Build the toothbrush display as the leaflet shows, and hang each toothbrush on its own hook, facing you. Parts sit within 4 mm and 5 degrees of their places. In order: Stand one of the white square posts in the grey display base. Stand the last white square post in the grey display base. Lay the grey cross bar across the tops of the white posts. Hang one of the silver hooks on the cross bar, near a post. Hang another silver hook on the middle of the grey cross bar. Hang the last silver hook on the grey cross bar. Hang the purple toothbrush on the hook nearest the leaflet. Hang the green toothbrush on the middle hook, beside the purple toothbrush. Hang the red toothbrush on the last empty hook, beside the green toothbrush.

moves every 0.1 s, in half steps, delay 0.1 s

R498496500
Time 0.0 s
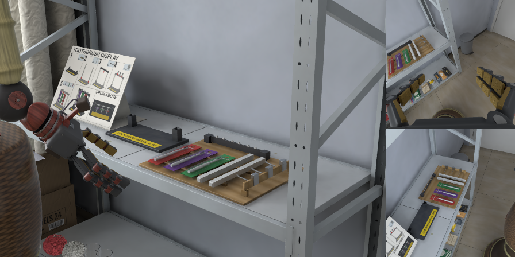C519 R456622533568567531524520405132e386477537

B503502500
B511507500
R497498504 B522514500
B532520500
B539525501
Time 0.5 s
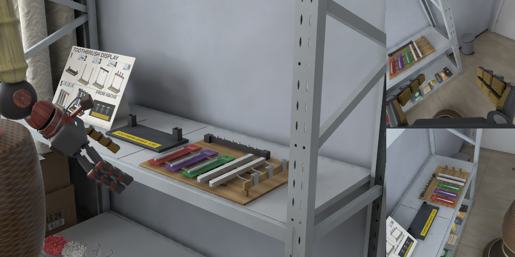C519 R458621538568566532524521405132e388477542

B543528501
B544528501
B540526500
B534521500
B525515500
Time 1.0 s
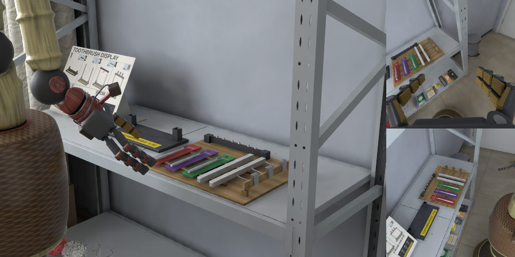C519 R469622563567567531524520405132e398477564

B514508501
hold
hold
hold
hold
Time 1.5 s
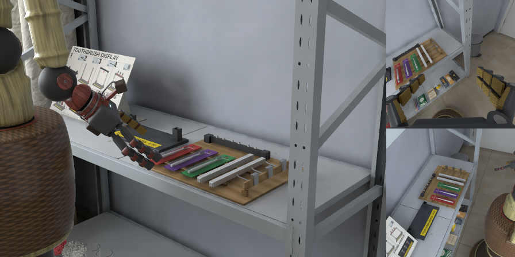C519 R471622567568567532524520405132e401477571

hold
hold
hold
hold
R513504522500494500492
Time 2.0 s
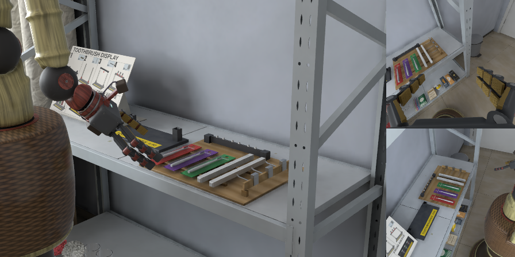C519 R471622568567567532524520405132e401477572

R533514547498486502480
R552522573495480503500
R560526584493476503468
R563528590494474501500
R563528590494474501464
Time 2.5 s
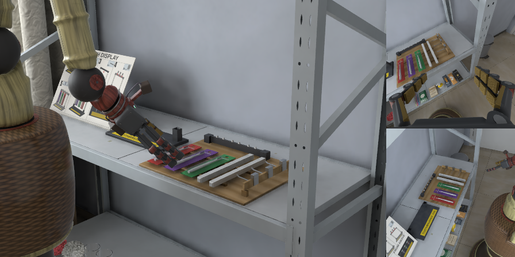C519 R482627582560570539538518409120e411480575

R562526588494476499500
R564526588492478499468
R564528588492480497500
R563528590492480497475
R563526590492480497500
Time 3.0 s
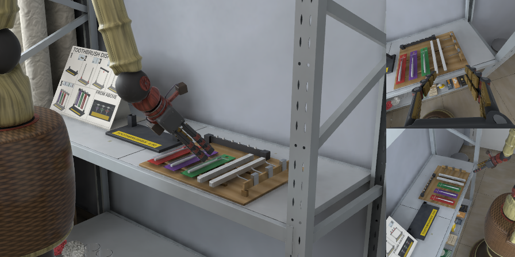C519 R499635605552572546556512418075e427487585

R566526589493482495481
R566526589493484493500
R564528588495484493478
R564526588495486493500
R564528586493488493484
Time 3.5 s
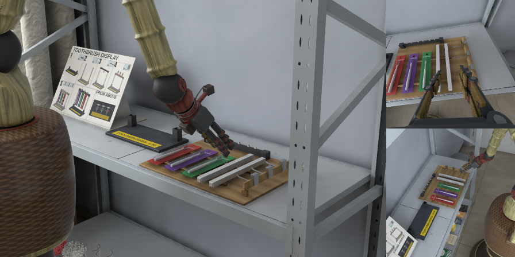C519 R516644628547574549568505427041e440496597

R559530580495490493500
R549534566497492493493
R530534541498494498500
R513530518
R502520502
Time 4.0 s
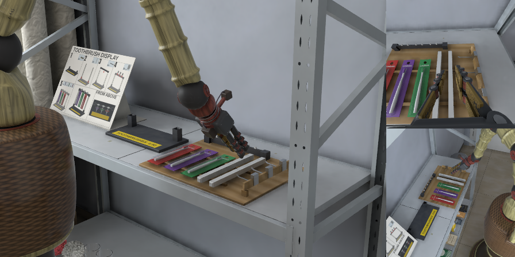C519 R528652644545574550574500432028e450506608

R498508500
hold
hold
R498498500
hold
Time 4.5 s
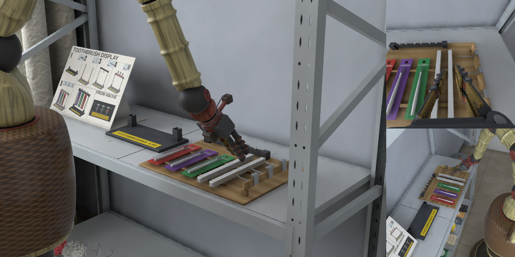C519 R529655644545574550574500432028e452509609

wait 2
R496496499
R494494501
hold
R496494501
hold
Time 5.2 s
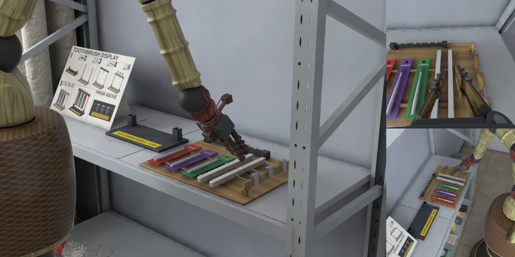C519 R529655644545574550574500432028e452509609

hold
R496518501500502500500
R495540503
R497552506500502500500
R503544505
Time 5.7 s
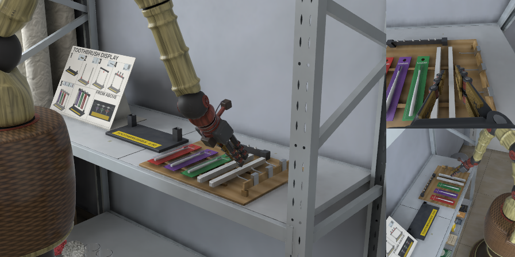C519 R528659645545574549573501432028e453512609

R499536504
R499524504
R497512504
R498506502
hold
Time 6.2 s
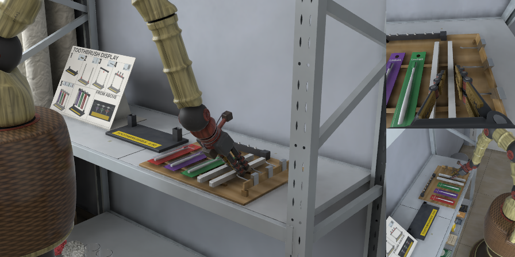C519 R529668646546574549573500432028e457520610

hold
hold
R498496502500500500472
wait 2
R496496499
hold
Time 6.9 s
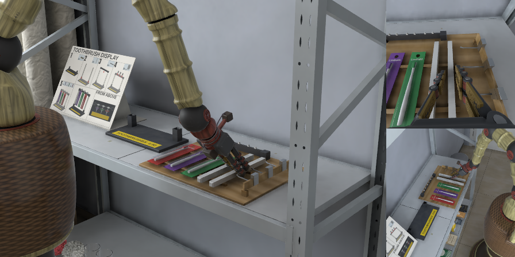C519 R529669646546574549573500432028e457520610

hold
hold
hold
hold
hold
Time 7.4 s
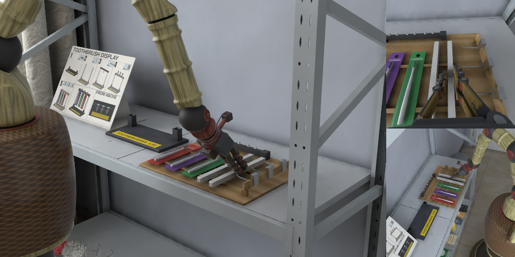C519 R529669646546574549573501432016e457520610

hold
hold
R498468502500500498500
R495436503499500496500
R488406514493492493500
R473398530489482490500
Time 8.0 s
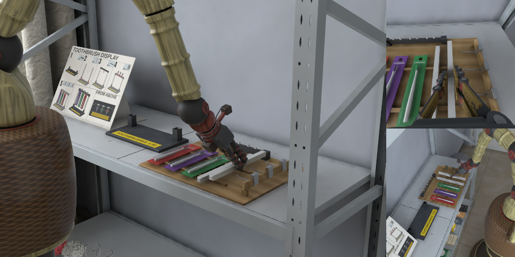C519 R529663646547574549573499431016e454516610

R463414545483474489500
R455438554479470491500
R453460558477466490500
R453468558479466491500
R451472555479466491500
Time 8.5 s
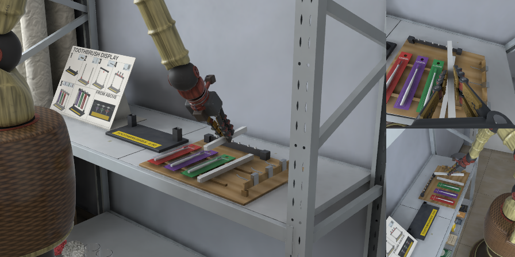C519 R519645658542578547586482453016e441499617

R453472556479466491500
R453472554479466489500
R455474554479466489500
R455472554480466487500
R455474554482466487500
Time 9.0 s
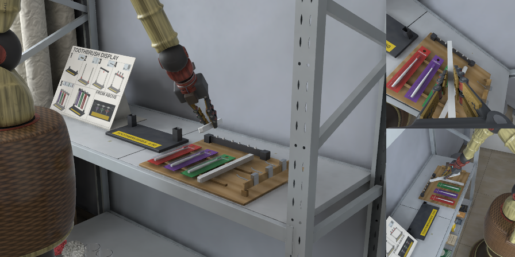C519 R507638672536583543593467485016e432492625

R454474552482466487500
R456476550482466487500
R458476550482466487500
R456478550482466487500e477484531
R458476550484466485500e475486529
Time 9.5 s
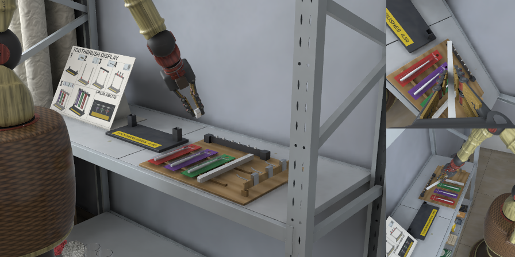C519 R497634684534585540589457516016e422487632

R458478550484466483500e474490526
R456480550484466485500
R456480550484466485500
R458480550484466483500
R458484548484466483500
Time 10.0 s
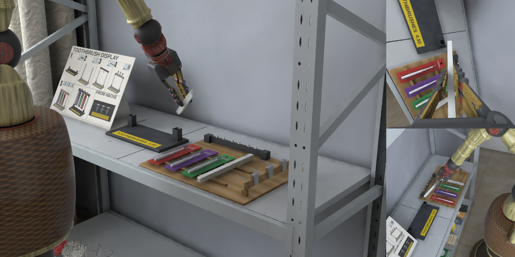C519 R487629697534587537573451548016e414483638

R456482550486466484500
R458482550486466484500
R458484548487466482500
R458484550487466482500
R456486550487466482500
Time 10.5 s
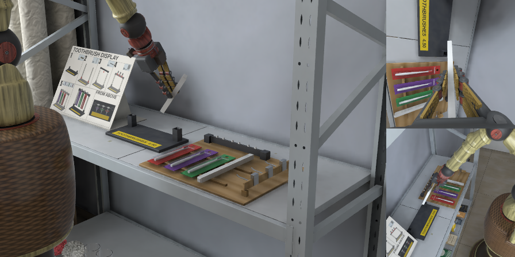C519 R475625712537586535544450575016e406482642

R456486550487466482500
R456488550489466480500
R458486550489468480500
R456488548489468480500
R458488552489468480500
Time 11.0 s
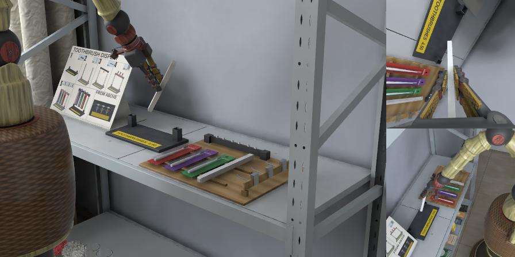C519 R464623725541583537511456589016e399482647

R458490552489466480500
R456492552489466478500
R456492552489468478500e480516527
R453490554489468478500
R453490554491468476500
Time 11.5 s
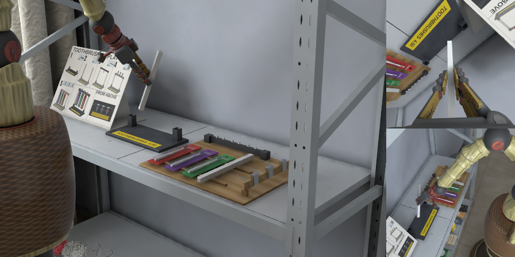C519 R454622738545580540480465592016e393484653

R453492554491468476500
R453492554491468476500
R455490558491468476500
R453490558494468475500
R451492555494468475500
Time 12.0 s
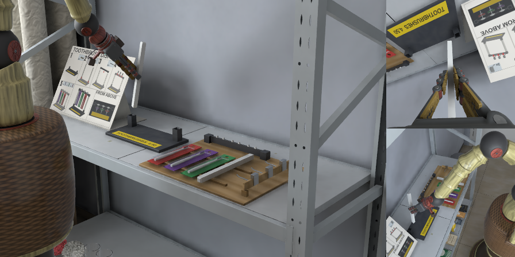C519 R441620754549573547446483583016e388486659

R452496553494470475500
R458500550495474477500
R471514534494482485500
R483520520495488491500
R493518505
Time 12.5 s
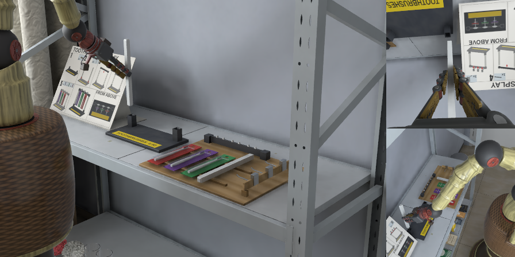C519 R432622766551567554429498570016e383491667

R498508498
R499500496
hold
hold
hold
hold
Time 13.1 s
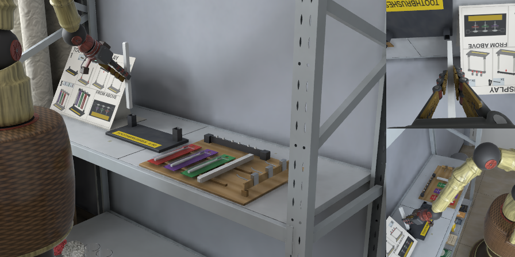C519 R431625767551567555427500568016e383493669

hold
R501496494
R503496492
hold
hold
hold
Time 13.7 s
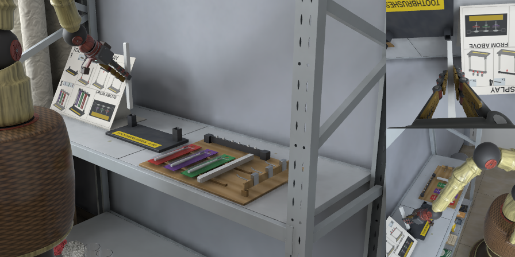C519 R431625767551567555427500568016e383493669

R503508494498500500500
R507520493
R507526491
R505524493500500502500
R501524494
R501530496
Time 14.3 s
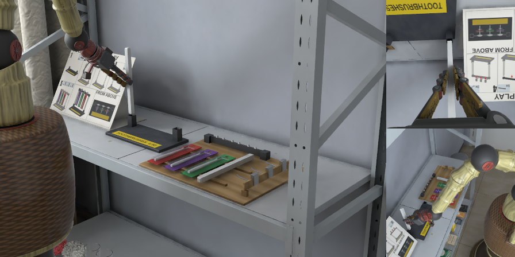C519 R433631766551568554427500568016e384496671

R499540496
R498546498
R498538498
R499526496
R501508496
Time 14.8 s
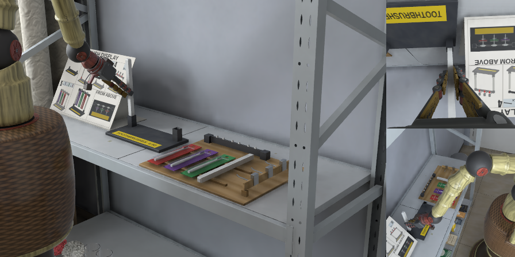C519 R433641766550568553427500568016e386504676

R499502496
R499502496500500500500
hold
R499502496500500500512
R499500496
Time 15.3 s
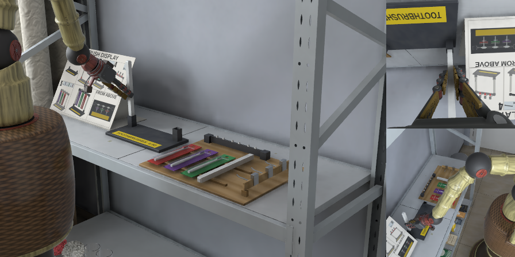C519 R433642766551567554427500568016e386505676

hold
R500498498
hold
hold
Re501506496
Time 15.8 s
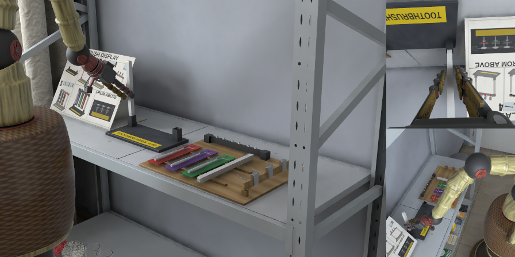C519 R433643766551567554427500568028e386505676

hold
hold
hold
hold
hold
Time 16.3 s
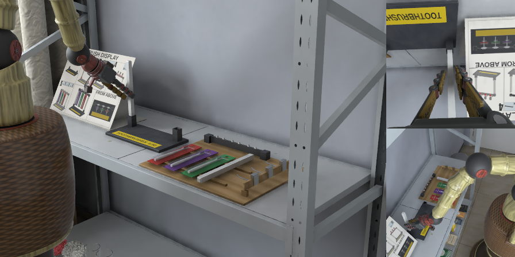C519 R433643766551568554427500568028e386506676

hold
R479486477
R460478454500498500500
R450470432494492497500
R457470423489486492500
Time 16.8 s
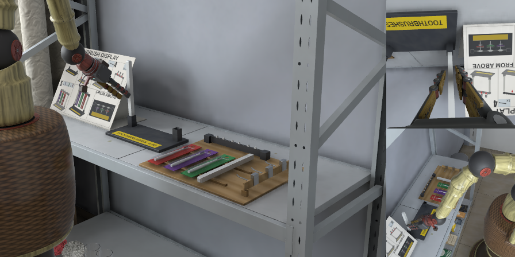C519 R428640760550568554426501567028e383503673

R484480429484480487500
R513494439478476483500
R534502450477474480500
R541504454477474478500e522496487
R541502454477472478500e524498487
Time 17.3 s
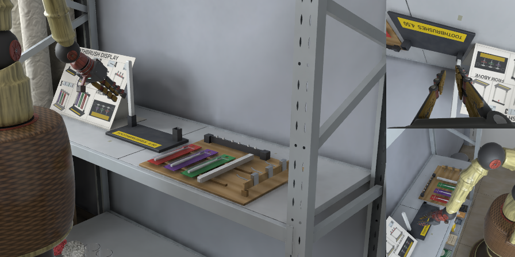C519 R428638745548570553416521550028e383495664

R541502454479472479500e526496488
R541500454479474479500e528498490
R542504452477474480500
R543502454477474480500
R544502452479472481500
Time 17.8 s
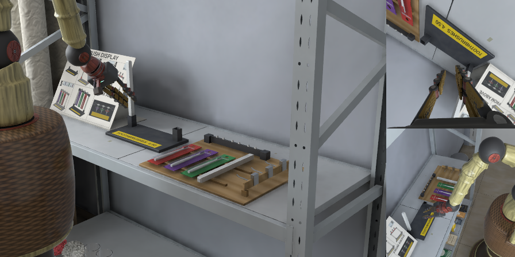C519 R438639734548571551412542525028e389494659

R544504450479472479500
R544504450479472479500
R546504450479474481500
R546502450479474481500
R546502448479472481500
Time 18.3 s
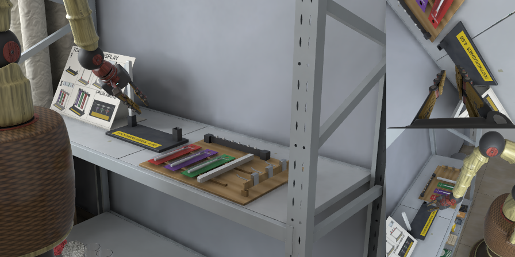C519 R449641723548572550419558493028e397493655

R546504448479472481500
R548504449479472481500
R546504448479472481500
R547502446479472481500
R547502446479472481500
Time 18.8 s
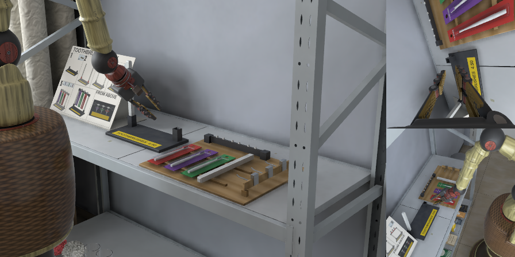C519 R461642710547574549435566462028e405493649

R548502447479472481500
R548504447479472481500
R548504449479472479500
R548504449481470479500
R548502449481470481500
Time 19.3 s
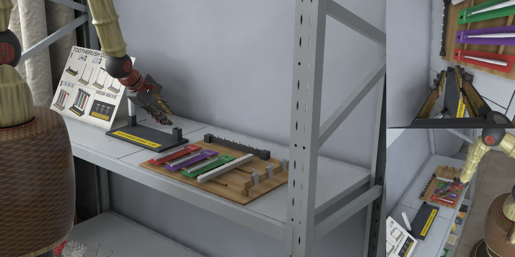C519 R475644696547574547463565434028e413494642

R547502446481472481500
R547502446481472481500
R546504448481470481500
R548502449481470479500
R546504448481472479500
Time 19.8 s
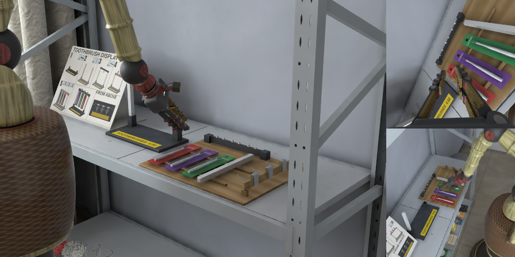C519 R486645685547575548491558419028e421496635

R544504450481472479500
R544502450481470479500
R544502452481470479500
R544502452481472479500
R541504454481472481500
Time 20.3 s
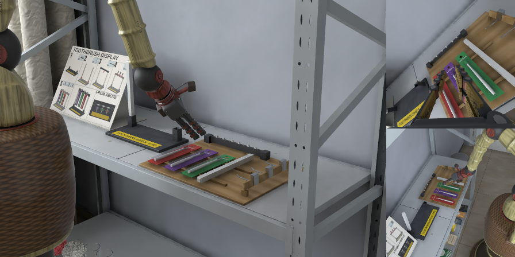C519 R499647671547574548526540412028e428499627

R541502454481472481500
R541502454481470479500
R539502453481470479500
R539502455481470479500
R539502457481472479500
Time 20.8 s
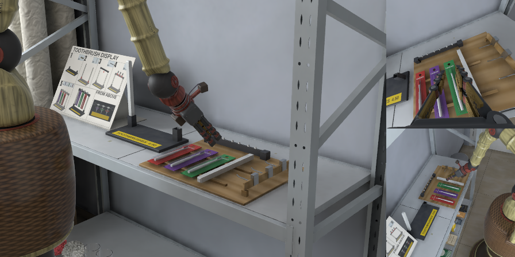C519 R510649660547573549555519419028e434502619

R537508459483472481500
R534514465484476483500
R522524475487482490500
R510530487493490495500
R503522494
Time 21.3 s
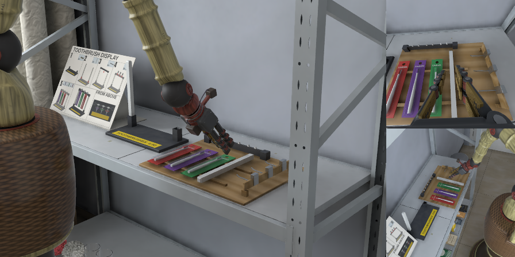C519 R518654651546574549573501431028e440507613

R498510498
R496500499
hold
hold
hold
hold
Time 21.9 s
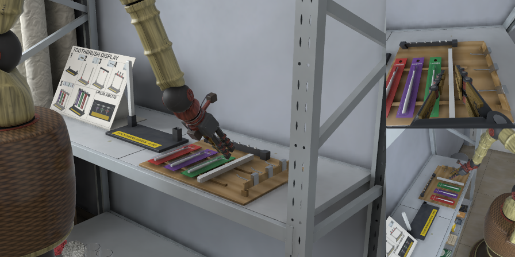C519 R518656651546574549573500431028e441510613

hold
R495496503
hold
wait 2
R501518504
R505538507498500502500
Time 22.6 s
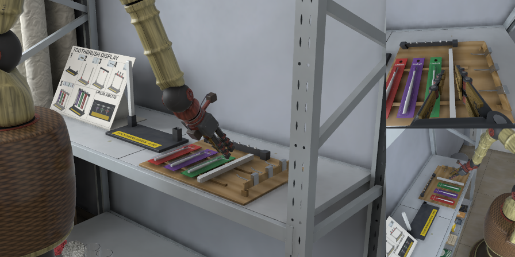C519 R518656651546574549573500431028e441510613

R507550509
R507542507
R501532504
R500520502
R498512502
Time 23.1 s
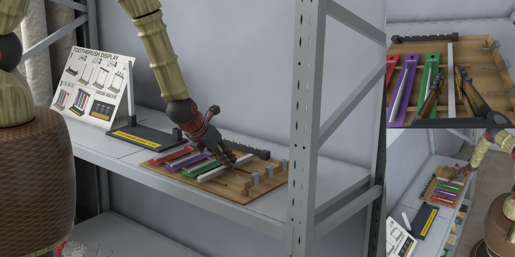C519 R520667653545575549573500432028e446519615

R498506502
hold
R498498502
R498496500500502498472
hold
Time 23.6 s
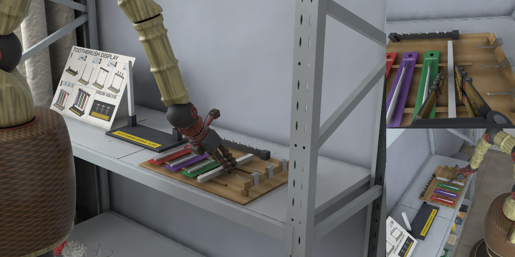C519 R520669653545575549573500431028e447521615

R498496500500500500500
hold
hold
hold
hold
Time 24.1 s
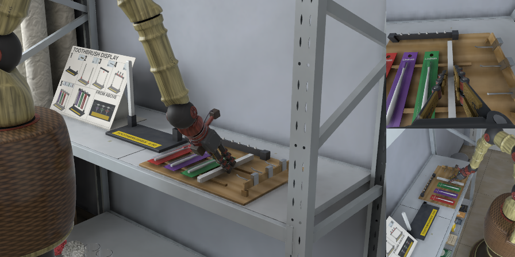C519 R520669653546575548573500431018e447522615

hold
hold
hold
R496468501
R495438503500502498500
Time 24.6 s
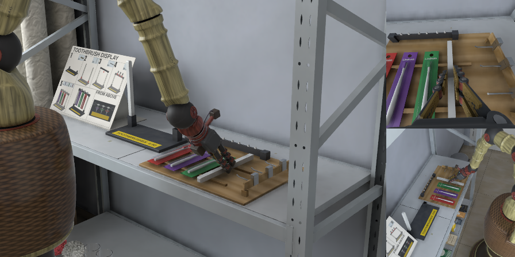C519 R520669653546575548573500431016e447522615

R494408511506510501500
R485404520514518504500
R482422528519524509500
R481448532520526515500
R483470532521528519500
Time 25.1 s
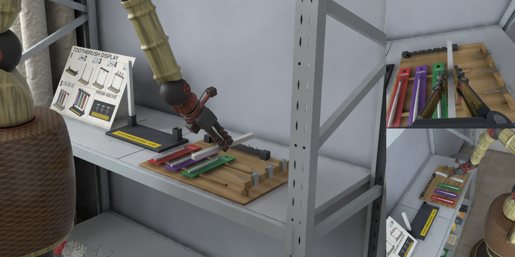C519 R518652656549573548566505425016e437507616

R483478532521528519500
R479482531521528519500
R479480531522528517500
R477482531521528519500
R479484531521528519500
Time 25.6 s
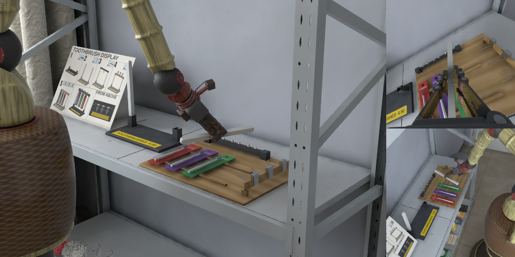C519 R513646665550572549540531414016e434502621

R479484531521528519500
R479484529521528519500
R479482529521528519500
R481482532521528519500
R479484531521528519500
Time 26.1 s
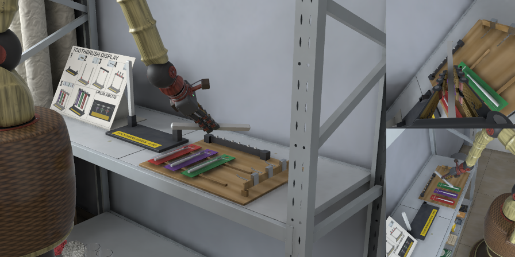C519 R509643672550571549513550414016e431498625

R479482531521528519500
R479482531521526519500
R481482532522526517500
R479484531523528520500
R479482529523528520500
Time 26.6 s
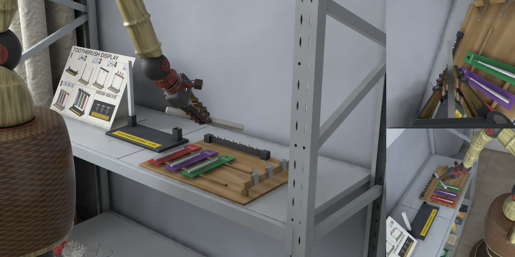C519 R504639681550571549479565427016e428495630

R479482529521528519500
R479484529521526519500
R479484531521526519500
R481482532521526519500
R479482531521528519500
